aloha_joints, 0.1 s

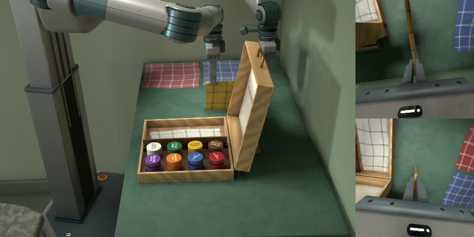R joints 80 9 -104 98 -102 75 -102, 523 46 930, 0 0 -100, -23 97 0, 9. L joints 84 14 -109 66 93 -69 65, 714 86 929, 0 0 -100, -22 97 0, 8. Torso joints 847. Base. Camera 811 -1515 1751, -23 82 -52, 97 24 -5
[1.471, 0.249, -1.904, 1.154, 1.623, -1.201, 1.137, 0.07, 1.399, 0.166, -1.823, 1.702, -1.784, 1.318, -1.784, 0.07, 0.847, 0.000, 0.000, 0.000]

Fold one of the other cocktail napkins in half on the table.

[1.471, 0.249, -1.903, 1.153, 1.623, -1.201, 1.136, 0.06, 1.399, 0.165, -1.824, 1.701, -1.782, 1.319, -1.785, 0.06, 0.847, 0.000, 0.000, 0.000]
